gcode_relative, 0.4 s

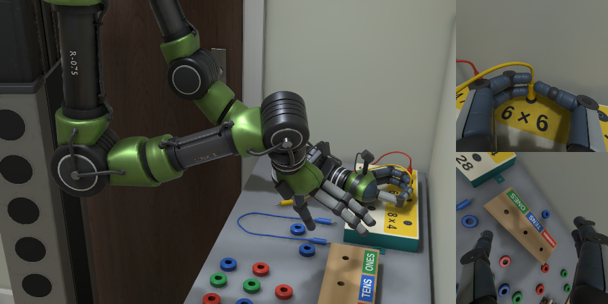R 477 -231 142, 61 -9 -79, 50 -72 47, 126, tips 0 -75 146, 12 74 147, -12 74 147. L 697 31 67, 100 1 -6, 0 -100 -8, 3, tips 0 11 127, 12 -9 130, -12 -11 131. Base. Camera 294 -1109 713, -1 90 -44, 100 1 0

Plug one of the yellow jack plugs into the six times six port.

T2 G91 G1 X0.0 Y-0.1 Z-8.4 A0.4 B0.0 C-0.1 S0.0
